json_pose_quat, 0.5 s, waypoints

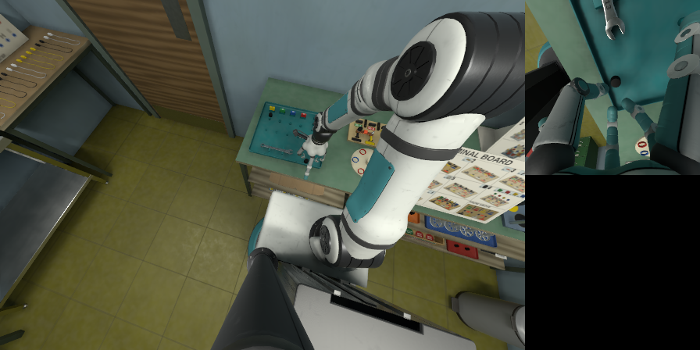R 425 97 74, 0 -1 -100, 33 -94 1, 30, tips 0 -23 147, 112 -36 130, 14 19 147, -14 19 146, -109 -35 132. Base. Camera -5 203 818, 35 10 -93, 28 -96 0
{"arm": {"position": [0.425, 0.097, 0.074], "rotation": [0.003, 0.986, 0.168, -0.001], "gripper": 0.030, "thumb": [0.000, -0.023, 0.147], "index": [0.112, -0.036, 0.130], "middle": [0.014, 0.019, 0.147], "ring": [-0.014, 0.019, 0.146], "little": [-0.109, -0.035, 0.132]}, "base": [0.000, 0.000, 0.000]}

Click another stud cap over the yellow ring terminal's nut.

{"arm": {"position": [0.433, 0.099, 0.020], "rotation": [-0.001, 0.986, 0.168, 0.001], "index": [0.113, -0.036, 0.129], "middle": [0.013, 0.019, 0.146], "little": [-0.113, -0.037, 0.129]}}
